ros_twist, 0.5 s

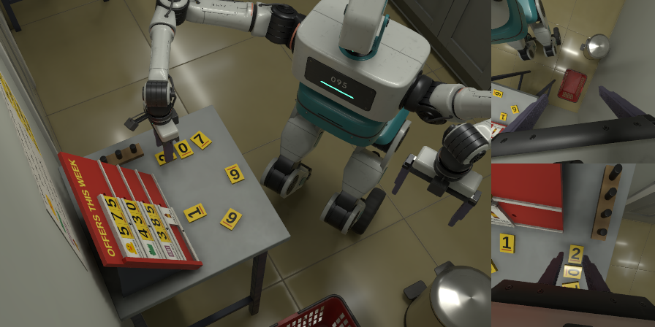R 489 -341 57, 4 -1 -100, -47 -88 -1, 48. L 376 338 312, 0 0 -100, 0 100 0, 128. Camera 1073 293 1464, -42 -26 -87, -56 83 2

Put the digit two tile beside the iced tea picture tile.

right_twist: {linear: {x: -0.008, y: -0.009, z: -0.001}, angular: {x: 0.02, y: 0.05, z: 0.00}}
right_gripper: {position: 0.048}
left_twist: {linear: {x: 0.000, y: 0.000, z: 0.000}, angular: {x: 0.00, y: 0.00, z: 0.00}}
left_gripper: {position: 0.128}
